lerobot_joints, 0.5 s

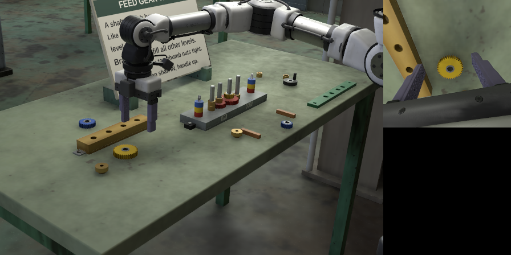R joints 7 97 -92 84 -83 88 -14, 713 339 895, 0 1 -100, -100 -2 0, 78. Torso joints 602. Base. Camera -115 1162 1411, 57 -71 -41, -77 -64 4
{"j1.pos": 6.5, "j2.pos": 96.7, "j3.pos": -92.2, "j4.pos": 83.8, "j5.pos": -82.8, "j6.pos": 88.3, "j7.pos": -14.0, "grip.pos": 71, "t1.pos": 602.4, "forward.pos": 0.0, "left.pos": 0.0, "turn_left.pos": 0.0}

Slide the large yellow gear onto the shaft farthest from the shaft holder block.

{"j1.pos": -0.9, "j2.pos": 94.7, "j3.pos": -94.1, "j4.pos": 76.0, "j5.pos": -84.0, "j6.pos": 87.1, "j7.pos": -13.8, "grip.pos": 71, "t1.pos": 602.4, "forward.pos": -0.2, "left.pos": 0.1, "turn_left.pos": 0.0}
